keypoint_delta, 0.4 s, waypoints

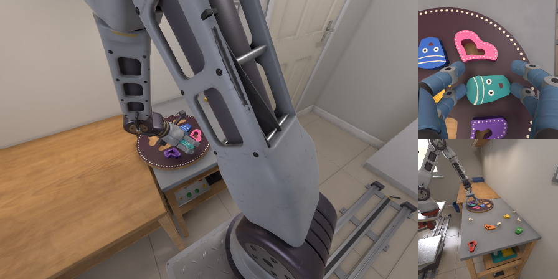R -86 472 445, 44 81 39, 66 0 -75, 62, tips 18 -39 147, 18 39 147, -18 40 147, -18 -40 146. Camera 517, 0 72 70, 100 0 0

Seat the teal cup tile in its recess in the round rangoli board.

R500500500494501506505501494t500494500i500505500m500497499r500504500
